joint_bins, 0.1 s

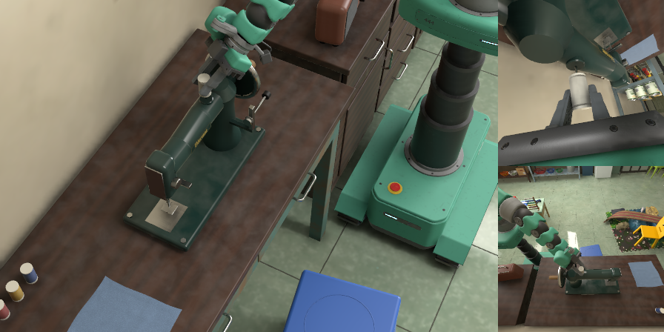R joints 13 15 19 18 -56 5 31, 686 -445 276, 59 -41 -70, 57 82 0, 27. Torso joints 352. Camera 1637 207 1555, -51 -29 -81, -47 88 -1

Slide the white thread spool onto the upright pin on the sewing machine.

129 129 127 128 124 127 134 40 128
